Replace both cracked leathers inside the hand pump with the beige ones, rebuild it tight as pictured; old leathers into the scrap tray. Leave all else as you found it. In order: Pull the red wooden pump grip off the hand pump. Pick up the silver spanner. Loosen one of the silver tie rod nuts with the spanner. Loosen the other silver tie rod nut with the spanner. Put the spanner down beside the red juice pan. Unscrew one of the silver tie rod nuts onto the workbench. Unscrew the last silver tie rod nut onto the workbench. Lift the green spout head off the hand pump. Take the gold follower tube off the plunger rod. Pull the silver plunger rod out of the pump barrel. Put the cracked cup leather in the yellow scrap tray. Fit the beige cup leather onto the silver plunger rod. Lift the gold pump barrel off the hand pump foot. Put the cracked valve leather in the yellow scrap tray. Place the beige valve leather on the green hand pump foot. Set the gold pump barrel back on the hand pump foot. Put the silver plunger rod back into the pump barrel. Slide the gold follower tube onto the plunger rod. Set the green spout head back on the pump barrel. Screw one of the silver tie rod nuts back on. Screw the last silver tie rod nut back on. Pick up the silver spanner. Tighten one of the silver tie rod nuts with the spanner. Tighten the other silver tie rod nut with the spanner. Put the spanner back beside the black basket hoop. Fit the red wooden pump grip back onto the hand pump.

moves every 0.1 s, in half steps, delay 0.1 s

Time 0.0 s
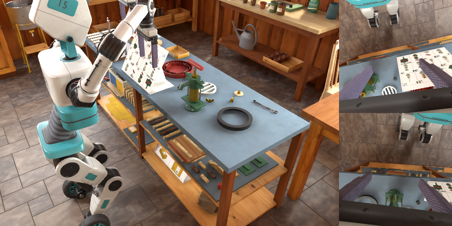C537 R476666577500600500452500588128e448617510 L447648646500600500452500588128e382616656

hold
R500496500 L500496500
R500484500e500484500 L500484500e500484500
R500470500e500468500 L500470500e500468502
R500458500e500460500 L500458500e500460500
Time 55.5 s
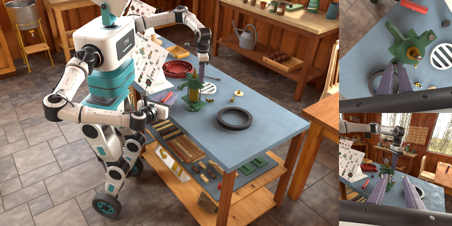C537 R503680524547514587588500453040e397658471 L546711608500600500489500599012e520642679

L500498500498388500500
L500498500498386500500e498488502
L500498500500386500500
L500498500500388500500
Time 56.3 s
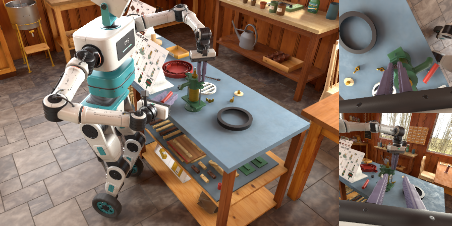C537 R503680524547514587588500453040e397658471 L545711608500600500408500462012e520638678

L500498500500388500500
L500498500500386500500
L500498500500386500500e498488498
L500498500500388500500
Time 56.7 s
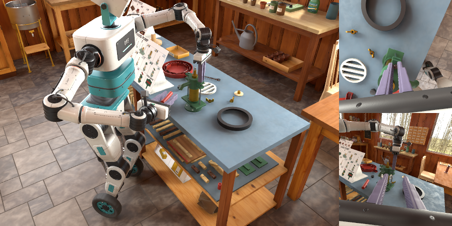C537 R503680524547514587588500453040e397658471 L545711608500600500469500405012e520636678

L500498500500388500500
L500498500500386500500
L500498500500386500500e496482498
L500498500500388500500
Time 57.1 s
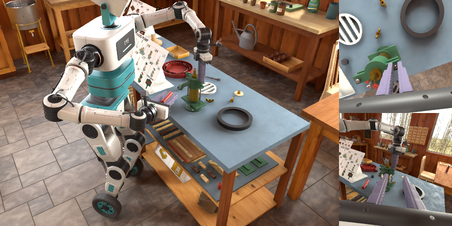C537 R503680524547514587588500453040e397658471 L545711608500600500553500415012e519634678

L500498500500388500500
L500498500500386500500
L500498500500394500510
L500498500500436500508
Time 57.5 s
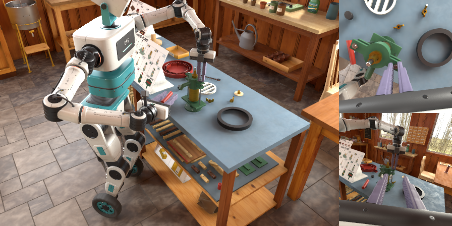C537 R503680524547514587588500453040e397658471 L546711608500600500599500485012e519631677

hold
L500500500500498502500
hold
L500500500500500500500
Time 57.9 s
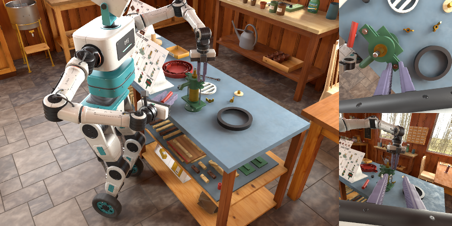C537 R503680525547514587588500453040e397658471 L546711608500600500600500504020e519631677

L500500500500508500500
L500500500500548500500
L500500500500590500500
L500502502500610500500e502508502
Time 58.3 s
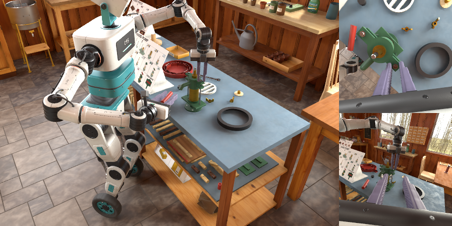C537 R503680524547514587588500453040e397658471 L546711608500600500598500478020e519633677

L500500500500614498500
L500500500500614498500
L500500500500614500500
L500500500500612500500
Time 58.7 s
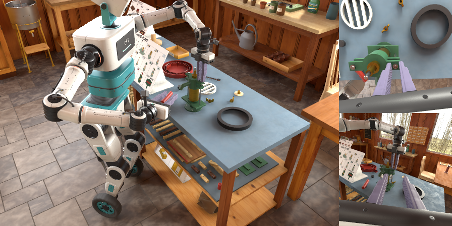C537 R503680524547514587588500453040e397658471 L546711608500600500546500411020e519635678

L500500500500612500500
L500500500500614500500e500504502
L500500500500614500500
L500500500500614500500
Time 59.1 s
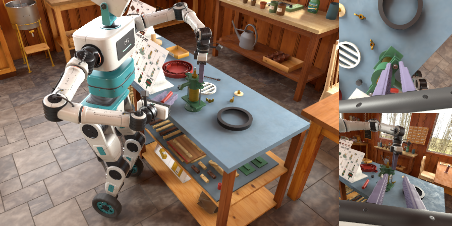C537 R503680524547514587588500453040e397658471 L546711608500600500472500404020e520636678

L500500500500614500500
L500500500500612500500
L500500500498612500500e499504506
L500500500500614500500
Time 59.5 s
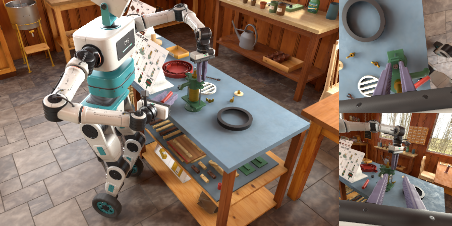C537 R503680524547514587588500453040e397658471 L546711608500600500405500470020e520639679

L500500500500614500500
L500500500500614500500
L500500500500612500500
L500500500500612500500e500502502
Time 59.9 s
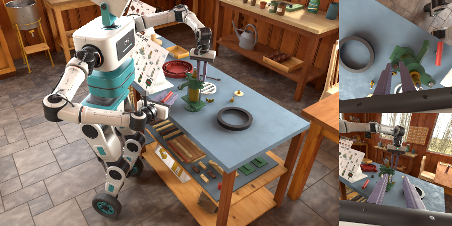C537 R503680524547514587588500453040e397658471 L546711608500600500416500554020e520641679

L500500500500614500500
L500500500500614500500
L500500500500614500500
L500500500500614500500
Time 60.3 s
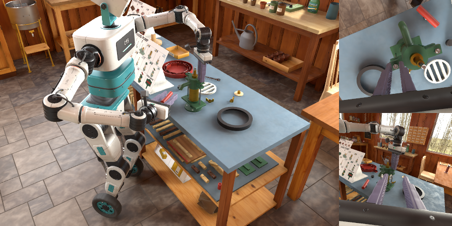C537 R503680524547514587588500453040e397658471 L546711608500600500476500597020e520642679

L500500500500604500480
L500502500500564498500e500496498
L500500500500522498500
hold
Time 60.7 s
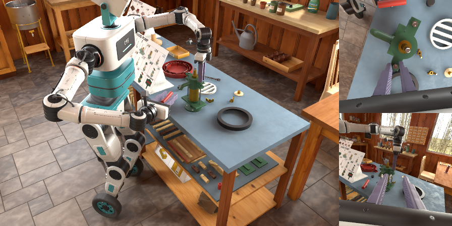C537 R503680524547514587588500453040e397658471 L546711608500600500547500588012e520642679

L500498500500492500500
L500498500500450500500
L500498500500408500500
L500498500500390502500
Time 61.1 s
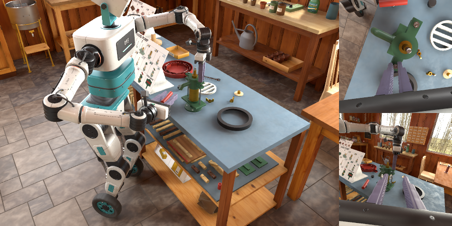C537 R503680524547514587588500453040e397658471 L546711608500600500522500598012e520642679

L500498500500388502500
L500498500500388500500e498488502
L500498500500386500500
L500498500500386500500
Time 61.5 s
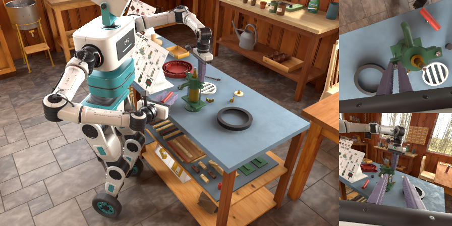C537 R503680525547514587588500453040e397658471 L546711608500600500440500580012e520640679

L500498500500386500500
L500498500500386500500
L500498500500388500500
L500498500500388500500e498486498
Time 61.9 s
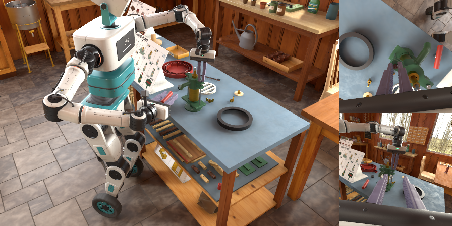C537 R503680524547514587588500453040e397658471 L545711608500600500400500506012e520640679

L500498500500386500500
L500498500500386500500
L500498500500386500500
L500498500500386500500
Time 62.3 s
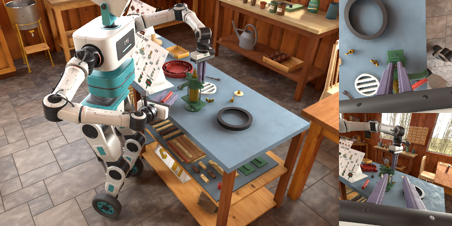C537 R503680524547514587588500453040e397658471 L545711608500600500424500435012e520638678

L500498500500388500500e498486496
L500498500500388500500
L500498500500386500500
L500498500500386500500
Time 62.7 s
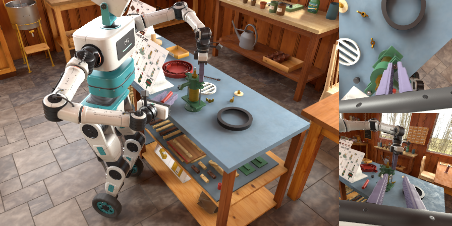C537 R503680524547514587588500453040e397658471 L545711608500600500512500401012e519635678

L500498500500386500500
L500498500500386500500e496484496
L500498500500388500500
L500498500500388500500
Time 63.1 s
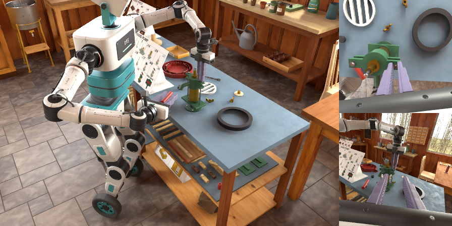C537 R503680525547514587588500453040e397658471 L545711608500600500584500445012e519633677

L500498500500394502510
L500498500500434502508
L500500500500478500500
hold
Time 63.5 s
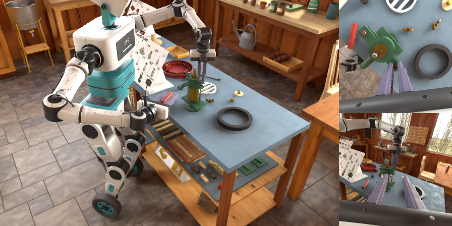C537 R503680524547514587588500453040e397658471 L546710608500600500600500504012e519631677

hold
hold
hold
hold
L500500500500548500500
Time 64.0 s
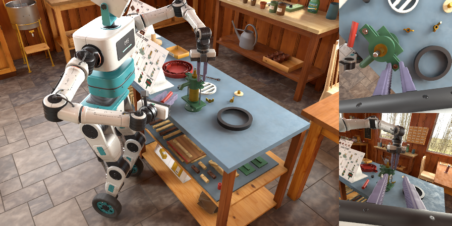C537 R503680524547514587588500453040e397658471 L546710608500600500600500504020e519631677

L500500500500598500500e502504500
L500500502500612500500
L500500500500612500500
L500500500500614498500
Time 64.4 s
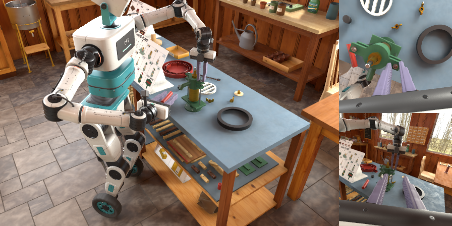C537 R503680524547514587588500453040e397658471 L545710608500600500580500439020e519633678

L500500500500614498500
L500500500500614500500
L500500500500614500500
L500500500500612500500e500504502
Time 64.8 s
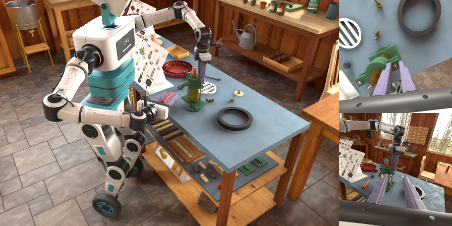C537 R503680524547514587588500453040e397658471 L545710608500600500504500400020e520636678

L500500500500612500500
L500500500500614500500
L502500500500614500500
L500500500500614500500
